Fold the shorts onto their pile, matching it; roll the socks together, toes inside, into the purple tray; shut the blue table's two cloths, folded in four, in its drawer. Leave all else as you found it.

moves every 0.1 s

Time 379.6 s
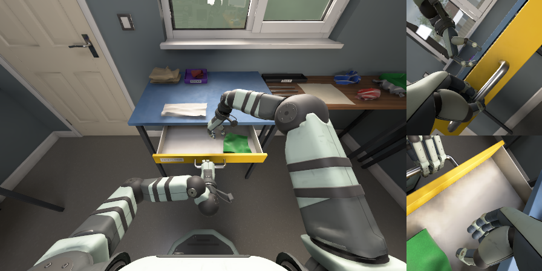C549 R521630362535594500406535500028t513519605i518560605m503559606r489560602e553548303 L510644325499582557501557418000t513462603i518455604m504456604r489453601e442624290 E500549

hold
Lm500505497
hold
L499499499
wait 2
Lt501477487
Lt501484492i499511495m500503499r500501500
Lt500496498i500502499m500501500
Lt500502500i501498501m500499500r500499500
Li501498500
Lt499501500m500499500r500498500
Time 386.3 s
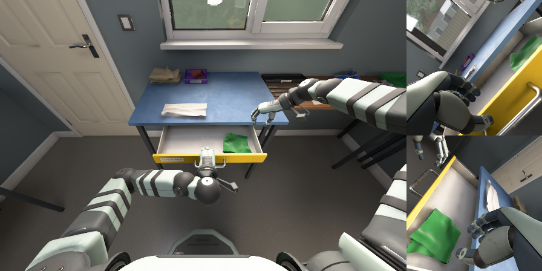C549 R563603358495600502406495533028t513519605i518560605m503559606r489560602e599538281 L509623323500590544500544410034t512484605i518437605m504438605r489437602e437616296 E500549

Le494469516
L498499499e497468515
Le500467514
Le503467513
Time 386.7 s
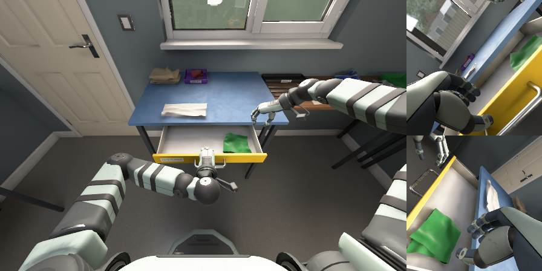C549 R563603358495600502406495533028t513519605i518560605m503559606r489560602e600538281 L509623323500590544500544410034t512484605i518437605m504438605r489437602e436602302 E500549

Le507467511
L499499500e509467510
Le512467508
Le510477505
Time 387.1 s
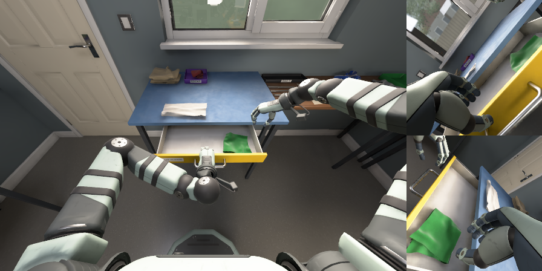C549 R563603357495600502406495533028t513519605i518560605m503559606r489560602e600538281 L509623323500590544500544410034t512484605i518437605m504438605r489437602e439587307 E500549

hold
hold
hold
L499499500
L500497503503501499500
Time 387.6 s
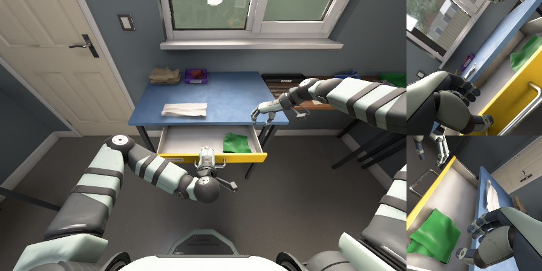C549 R563603358495600502406495533028t513519605i518560605m503559606r489560602e599538281 L509623323500590543500543410034t512484605i518437605m504438605r489437602e441584307 E500549

L501492508506503499500
L501486514510505499500
L502482518513507499500e487484499
L504478521515510499500e484480499
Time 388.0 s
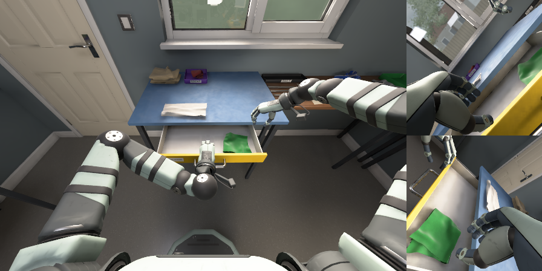C549 R563603358495600502406495533028t513519605i518560605m503559606r489560602e599538281 L510618329504584555495555417034t512484605i518437605m504438605r489437602e438579307 E500549

L504476523515513500500e481476496
L503475523515516501500e477471494
L502476521513518502500e475468491
L499479518510519504500e475466487
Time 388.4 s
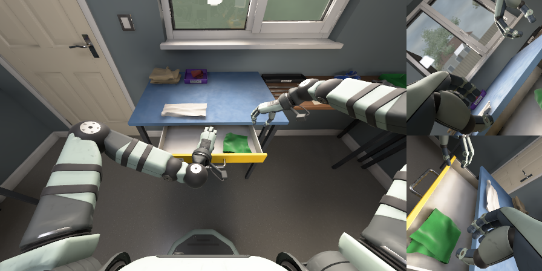C549 R563603357495600502406495533028t513519605i518560605m503559606r489560602e600538281 L512608339517571569477571433034t512484605i518437605m504438605r489437602e429567305 E500549

L494485515505519506500e474465483
L488491513500518507500e473467480
L480496511496515508500e473469478
L473500508491512509500e474471475
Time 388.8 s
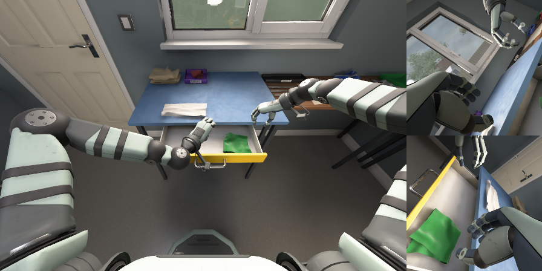C549 R564603357495600502406495533028t513519605i518560605m503559606r489560602e600538281 L508604345526571565455569443034t512484605i518437605m504438605r489437602e419552297 E500549

L467503504487509509500e475473473
L462504501484505508500e477476473
L460504498483502507500e479479473
L460504495482500506500
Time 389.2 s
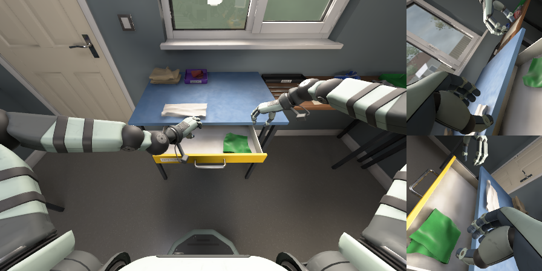C549 R564603358495600502406495533028t513519605i518560605m503559606r489560602e600538281 L493606346522586546443550435034t512484605i518437605m504438605r489437602e409542286 E500549

L463504493483498505500
L468502491485496504500
L474501491487496502500
L480500492490497501500
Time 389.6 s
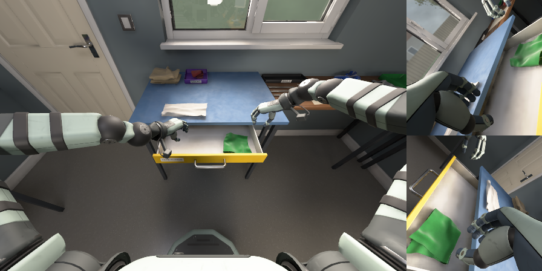C549 R564603358495600502406495533028t513519605i518560605m503559606r489560602e600538281 L479608342516595527444531424034t512484605i518437605m504438605r489437602e403538277 E500549

L487499495493498501500
L494499497
hold
hold
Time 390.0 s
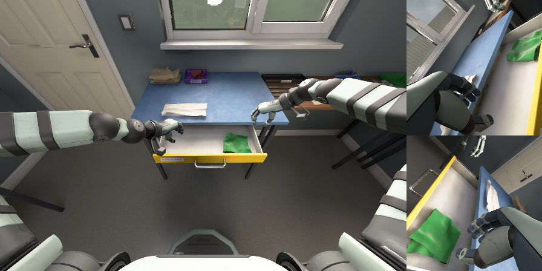C549 R564603358495600502406495533028t513519605i518560605m503559606r489560602e600538281 L476608341515597521445526421034t512484605i518437605m504438605r489437602e402537275 E500549

L500499500
L500500502500503501500t500504500i500497500m500496500r500496500
L500500506499506502500t500507500i500493500m500493500r500493500
L499500510499510503500t500510500i500490500m500490500r500490500
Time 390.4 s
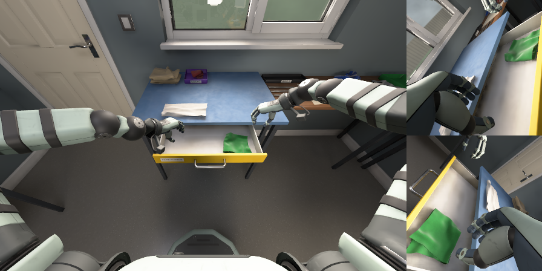C549 R564603358495600502406495533028t513519605i518560605m503559606r489560602e600538281 L476608343514597519440524424043t512488605i518432605m504432605r489432602e402537275 E500549

L500500513499513503500t500511500i500489500m500489500r500489500
L500501515499514503500i500493500
L500501515498515503500
L500500515498515504500r500499500
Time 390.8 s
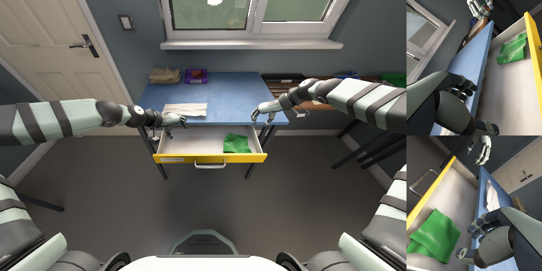C549 R564603358495600502406495533028t513519605i518560605m503559606r489560602e600538281 L476609349513598514424519438061t512498605i518424605m504423605r489423602e405539279 E500549

L500500515498515504500
L500500515499514504500
L500501514499514504500
L500500514499514504500
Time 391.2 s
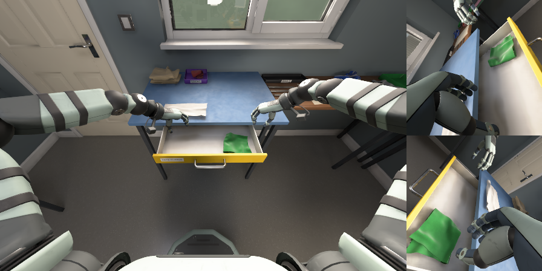C549 R564603357495600502406495533028t513519605i518560605m503559606r489560602e600538281 L476609355510599509412513454062t512498605i518424605m504423605r489423602e411539285 E500549

L500500514498515504500
L500500515498515504500
L500501515498514503500
L500501515498514504500
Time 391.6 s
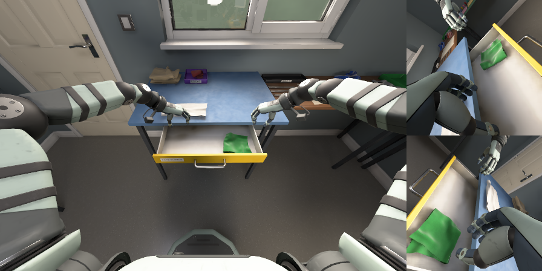C549 R564603357495600502406495533028t513519605i518560605m503559606r489560602e600538281 L476610362506600504404507474062t512498605i518424605m504423605r489423602e419541292 E500549

L500501515498514504500
L501500514499515504500
L500501513499514503500
L500500511499511503500
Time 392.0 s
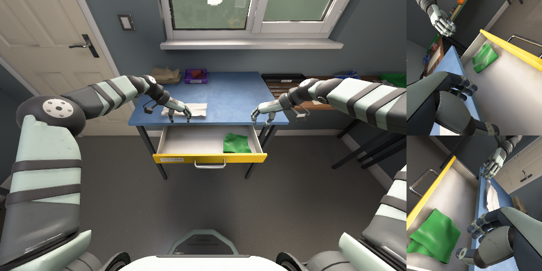C549 R563603357495600502406495533028t513519605i518560605m503559606r489560602e600538281 L476610368502600501400502494062t512498605i518424605m504423605r489423602e430546299 E500549

L500500508499508503500
hold
L500500500500502500500
hold
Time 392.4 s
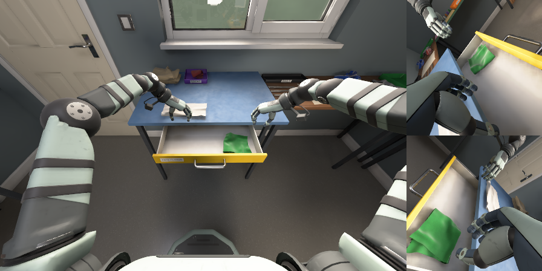C549 R563603357495600502406495533028t513519605i518560605m503559606r489560602e600538281 L476610370500600500400500500062t512498605i518424605m504423605r489423602e435550302 E500549

hold
L499499498
B506500500
B516500500
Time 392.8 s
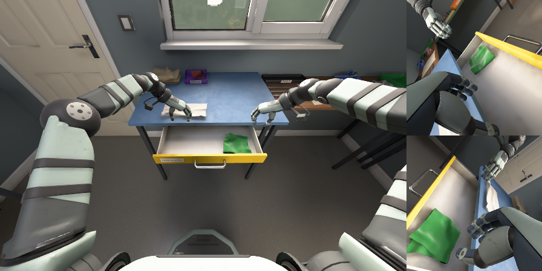C549 R564603358495600502406494533028t513519605i518560605m503559606r489560602e600538281 L476610370500600501400500500062t512498605i518424605m504423605r489423602e435550302 E500549

B527500500
L500503503 B536500500
B543500501
B548500501
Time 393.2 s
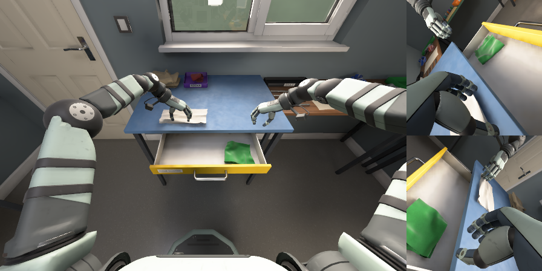C549 R563603358495600501406495533028t513519605i518560605m503559606r489560602e599539279 L476611370500600500400500500062t512498605i518424605m504423605r489423602e435551300 E500549

B549500500
B546500500
B541500500
B533500500
